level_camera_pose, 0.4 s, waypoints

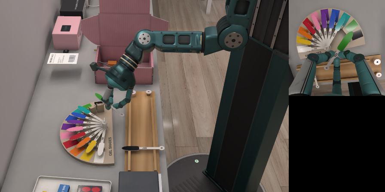R -87 804 926, -27 96 -3, 61 20 77, 11, tips 0 -16 153, 12 7 152, -10 6 152. Base. Camera 897, 2 64 77, 100 -3 0
R478701482473596497561520577011t500500500i500500500m500500500 B500500500

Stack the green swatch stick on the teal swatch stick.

R466703484498600500584501555000t500504498i497498499m501497499
